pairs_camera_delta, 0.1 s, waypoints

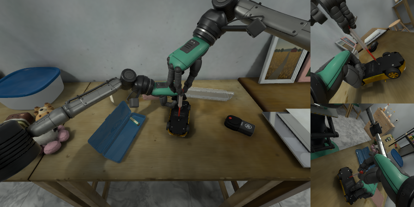R 80 -40 402, 3 75 67, -90 31 -31, 3, tips 15 38 124, 24 56 125, 6 56 125, -10 43 56, -22 42 51. L 94 14 530, 49 63 60, -87 38 32, 0, tips 21 -44 80, 17 -50 125, 6 -44 74, -10 -40 66, -22 -38 60. Base. Head 5 25. Camera 417, -2 -75 -67

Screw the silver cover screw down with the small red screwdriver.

R: position x=-6 y=+2 z=+0 rotation rx=-0.1 ry=+0.9 rz=-1.9 grip=-3 thumb thumb_x=+2 thumb_y=+11 thumb_z=-3 index index_x=-2 index_y=-7 index_z=-3 middle middle_x=+0 middle_y=-4 middle_z=-2 ring ring_x=+0 ring_y=-1 ring_z=+0 little little_x=+1 little_y=-1 little_z=+1 | L: position x=+0 y=+2 z=+2 rotation rx=+0.1 ry=-0.7 rz=+0.7 thumb thumb_x=+0 thumb_y=+0 thumb_z=+0 index index_x=+0 index_y=-3 index_z=+0 middle middle_x=+0 middle_y=+0 middle_z=+0 ring ring_x=+0 ring_y=+0 ring_z=+0 little little_x=+0 little_y=+0 little_z=+0 | base forward=+0 left=+0 turn_left=+0.0 | head pan=-0.2 tilt=+0.0
